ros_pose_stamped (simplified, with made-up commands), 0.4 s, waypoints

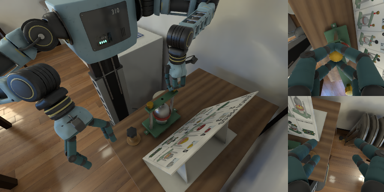R 444 -277 260, 49 10 -86, 20 -98 0, 69, tips 19 -43 131, 19 42 131, -19 43 131, -19 -42 131. L 392 105 207, 0 0 -100, 95 -32 0, 0, tips 19 3 129, 19 -6 130, -19 -4 130, -19 5 130. Base. Camera 655 -251 620, -56 40 -73, 64 76 -7
right_pose: {position: {x: 0.4440, y: -0.2772, z: 0.2602}, orientation: {x: -0.961, y: -0.096, z: -0.260, w: 0.024}}
right_gripper: {position: 0.0694}
right_thumb: {thumb_x: 0.0186, thumb_y: -0.0432, thumb_z: 0.1309}
right_index: {index_x: 0.0186, index_y: 0.0424, index_z: 0.1310}
right_middle: {middle_x: -0.0186, middle_y: 0.0428, middle_z: 0.1311}
right_ring: {ring_x: -0.0186, ring_y: -0.0424, ring_z: 0.1310}
left_pose: {position: {x: 0.3917, y: 0.1047, z: 0.2073}, orientation: {x: 0.814, y: 0.581, z: 0.000, w: 0.000}}
left_gripper: {position: 0.0000}
left_thumb: {thumb_x: 0.0190, thumb_y: 0.0034, thumb_z: 0.1293}
left_index: {index_x: 0.0186, index_y: -0.0055, index_z: 0.1305}
left_middle: {middle_x: -0.0186, middle_y: -0.0043, middle_z: 0.1303}
left_ring: {ring_x: -0.0186, ring_y: 0.0048, ring_z: 0.1305}
base: {forward: 0.0000, left: 0.0000, turn_left: 0.000}

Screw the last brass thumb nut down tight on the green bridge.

right_pose: {position: {x: 0.4442, y: -0.2772, z: 0.2602}, orientation: {x: -0.961, y: -0.096, z: -0.259, w: 0.024}}
right_gripper: {position: 0.0693}
right_thumb: {thumb_x: 0.0186, thumb_y: -0.0427, thumb_z: 0.1314}
right_index: {index_x: 0.0186, index_y: 0.0433, index_z: 0.1306}
right_middle: {middle_x: -0.0186, middle_y: 0.0428, middle_z: 0.1306}
right_ring: {ring_x: -0.0186, ring_y: -0.0433, ring_z: 0.1306}
left_pose: {position: {x: 0.3920, y: 0.1047, z: 0.2068}, orientation: {x: 0.995, y: 0.102, z: 0.001, w: 0.003}}
left_thumb: {thumb_x: 0.0186, thumb_y: -0.0241, thumb_z: 0.1095}
left_index: {index_x: 0.0186, index_y: 0.0354, index_z: 0.0935}
left_middle: {middle_x: -0.0186, middle_y: 0.0362, middle_z: 0.0934}
left_ring: {ring_x: -0.0186, ring_y: -0.0361, ring_z: 0.0935}
base: {forward: 0.0000, left: -0.0001, turn_left: 0.000}
